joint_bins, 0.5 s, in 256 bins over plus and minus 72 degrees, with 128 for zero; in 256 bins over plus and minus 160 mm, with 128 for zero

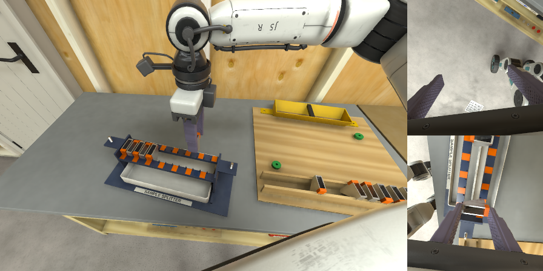R joints 105 28 -96 104 -76 89 15, 420 -87 208, -1 0 -100, 86 -51 -1, 51. L joints 61 133 -52 136 115 -86 26, 180 450 235, 0 0 -100, 29 -96 0, 128. Torso joints 393. Base. Head -17 48. Camera 145 -23 539, 63 -20 -75, -30 -96 0

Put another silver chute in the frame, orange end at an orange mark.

123 95 128 89 126 127 124 82 128 128 128 128 128 128 128 255 128 128 128 128 128 128
